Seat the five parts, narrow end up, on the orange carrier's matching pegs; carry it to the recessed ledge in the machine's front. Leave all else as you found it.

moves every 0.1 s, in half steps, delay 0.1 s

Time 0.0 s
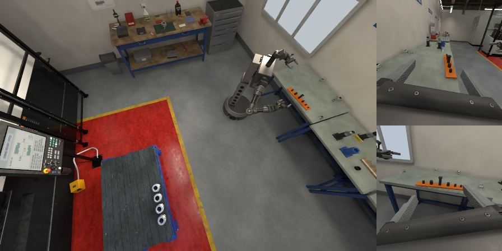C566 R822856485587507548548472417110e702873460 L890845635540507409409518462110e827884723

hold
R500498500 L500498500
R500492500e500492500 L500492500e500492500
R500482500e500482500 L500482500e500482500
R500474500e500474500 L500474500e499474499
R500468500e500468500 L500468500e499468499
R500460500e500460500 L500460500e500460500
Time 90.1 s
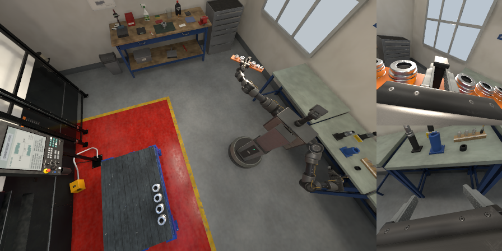C566 R900872274568556547556500417110e789845236 L674772582556503583583499444022e652759465

B500500583
B500500584
R503504495 B500500583
L506484492 B500500585
B500500585
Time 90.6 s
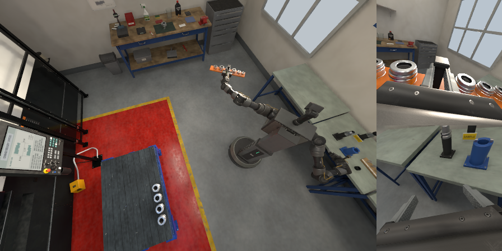C566 R921872326550556566579500439110e827845254 L609772548527503596596499473022e625759429

B500500583
B500500581
L510484496506500500500 B500500581
B500500577
B500500573
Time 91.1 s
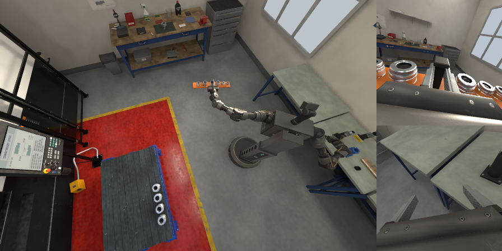C566 R924872381527556578594500467110e858845284 L558772495495502600600499505022e611759387

B500500572
B500500567
B500500564
B500500558
R507504496 L511484501 B500500555
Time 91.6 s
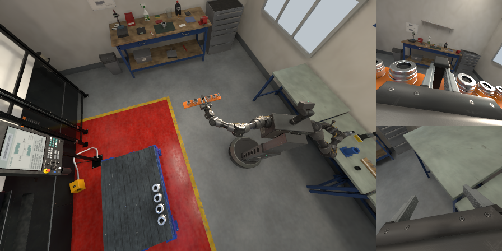C566 R914872426506556583600500492110e875845316 L531772441470502595595499530022e610759349

B500500550
B500500544
B500500539
L510484502504500502500 B500500533
B500500526
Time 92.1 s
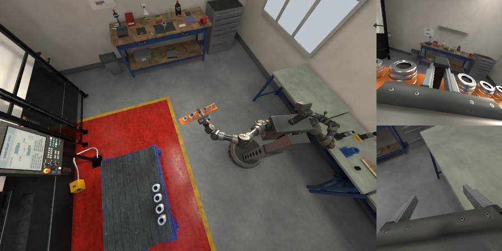C566 R901872453492556582600500510110e881845339 L521772402454502589589499546022e615759324

R506504498 B500500520
L510484502 B500500514
R509504498 L508484503 B500500508
B501500504
L510484502 B504500506
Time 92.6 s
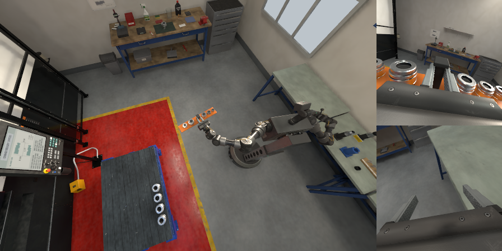C566 R895872461487556582599500516110e883845348 L519772390449502586586498551022e618759315

B509500514
R504504502 L508484501501500504500 B514500523
R503504503 L507486499 B519501532
L509486498 B523501540
L507486496 B527501546
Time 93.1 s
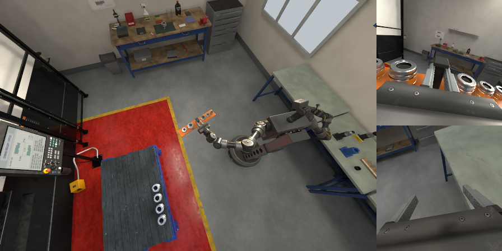C566 R885872480480556581597500524110e882845363 L517772377442502581581499558022e620759312

R504504502 B531502551
L508484501 B535502558
R504504504 B539502563
L507486502 B542503569
B544503574
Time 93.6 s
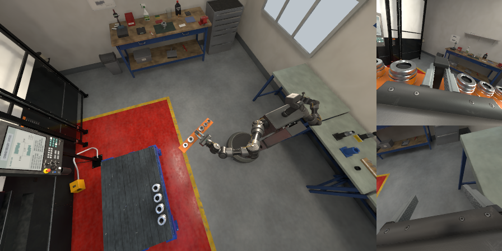C566 R852872525463556574590500544110e875845408 L515771345426502567567499574022e630759303

B546503576
R504502502 L508486501 B548504578
B548504580
B549504580
B549504579
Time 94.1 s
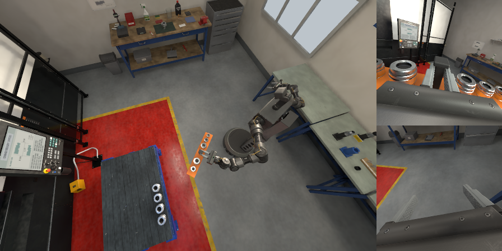C566 R790872574443556560572500569110e849845469 L524772299409503541541499591022e646759295

B548504579
B547504577
L507486505500500506500 B546504575
B544503573
B541503567
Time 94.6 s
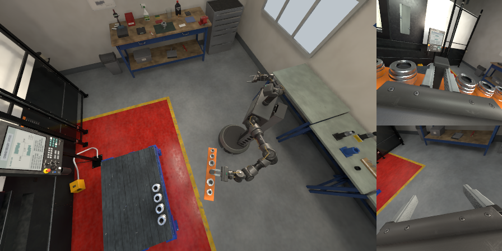C566 R710872603426556538546500589110e795845526 L548772256400502509509499600022e667759292

L505484509 B538503562
B535503559
R505504503 B531502550
L507484507 B528502543
B523502537
